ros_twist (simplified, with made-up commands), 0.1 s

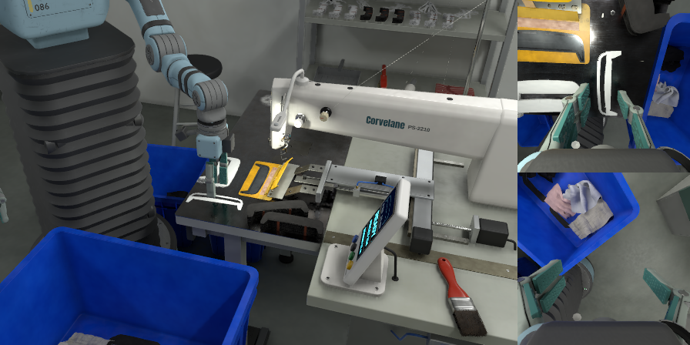R 429 -354 797, 0 0 -100, 0 -100 0, 120. L 516 158 747, 0 0 -100, 66 -75 0, 47. Camera 1398 -349 1467, -67 48 -56, 58 81 0

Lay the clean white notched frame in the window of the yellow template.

right_twist: {linear: {x: 0.000, y: 0.000, z: 0.000}, angular: {x: 0.00, y: 0.00, z: 0.00}}
right_gripper: {position: 0.120}
left_twist: {linear: {x: 0.006, y: 0.004, z: -0.020}, angular: {x: 0.00, y: 0.00, z: 0.00}}
left_gripper: {position: 0.047}
